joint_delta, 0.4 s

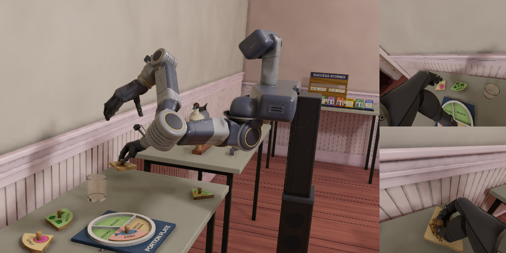R joints 37 58 -69 56 34 -40 75, 735 -263 89, 38 45 -81, 77 -64 1, 10, tips 14 32 125, 25 57 126, 6 57 125, -10 41 57, -21 40 52. L joints 52 100 -48 102 71 -109 85, 494 230 435, 20 -27 -94, -80 -60 0, 96, tips 15 12 123, 21 -106 124, 4 -106 125, -13 -107 122, -28 -104 102. Torso joints 662. Base. Camera -116 1493 716, 27 -94 -22, -95 -29 5

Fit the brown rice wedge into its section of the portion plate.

R502503503506502492499490t503513497i498493498m500496498r500500500l500500500
